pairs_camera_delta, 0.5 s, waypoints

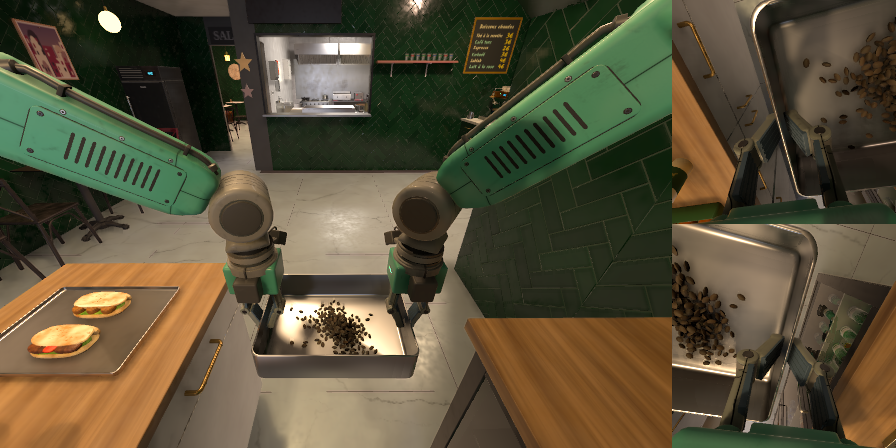R 118 163 425, -1 87 50, 100 0 1, 4. L -119 163 423, 0 86 51, 100 0 0, 4. Base. Head 0 30. Camera 1437, 0 -86 -50

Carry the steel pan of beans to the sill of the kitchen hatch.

R: position x=+0 y=-1 z=+1 rotation rx=+0.5 ry=-0.4 rz=-0.1 grip=-4 | L: position x=+2 y=-1 z=+2 rotation rx=-0.3 ry=+0.0 rz=-0.2 grip=-4 | base forward=+94 left=+1 turn_left=+0.1
